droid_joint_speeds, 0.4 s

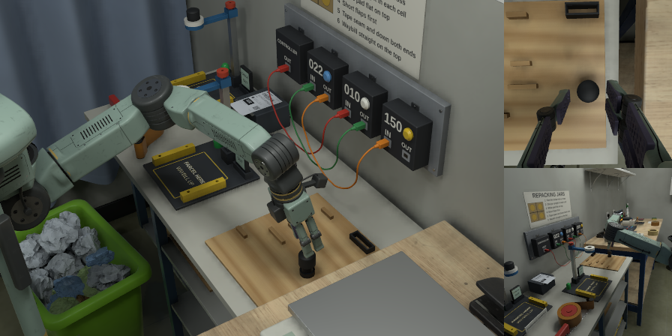R joints 16 109 90 85 85 89 -79, 564 -508 113, 23 -9 -97, -37 -93 0, 48. Torso joints 609. Camera -364 -1208 1165, 60 54 -60, 64 -77 -6

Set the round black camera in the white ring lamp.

[0.01, 0.00, 0.02, 0.00, 0.02, -0.01, -0.01, 0.60, 0.000]
